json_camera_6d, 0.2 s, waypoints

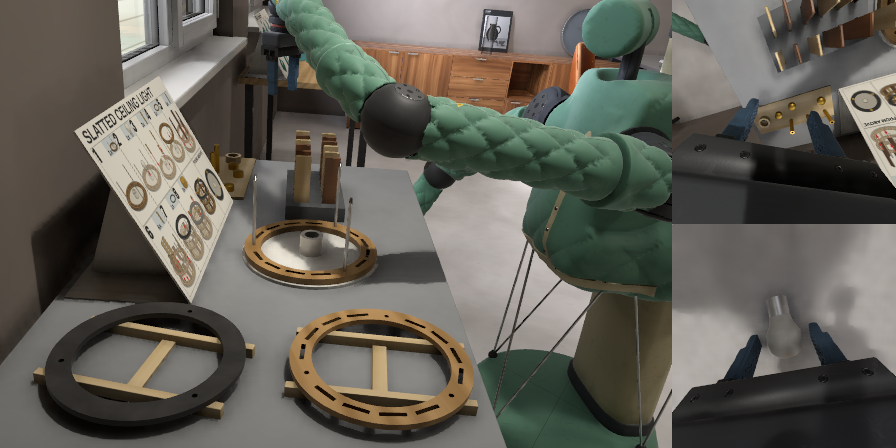R 20 426 2090, -27 93 24, -63 -36 69, 66. L -121 -311 1330, -7 91 41, -50 32 -81, 67. Camera 1259, 8 -91 -41
{"right": {"position": [0.020, 0.426, 2.090], "rotation": [-0.732, -0.038, -0.681, -0.626, -0.358, 0.693], "gripper": 0.066}, "left": {"position": [-0.121, -0.311, 1.330], "rotation": [0.864, 0.262, -0.430, -0.498, 0.319, -0.806], "gripper": 0.067}}

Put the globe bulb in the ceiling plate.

{"right": {"position": [0.019, 0.427, 2.091], "rotation": [-0.732, -0.038, -0.680, -0.625, -0.359, 0.693], "gripper": 0.066}, "left": {"position": [-0.121, -0.311, 1.330], "rotation": [0.864, 0.262, -0.430, -0.498, 0.320, -0.806], "gripper": 0.067}}
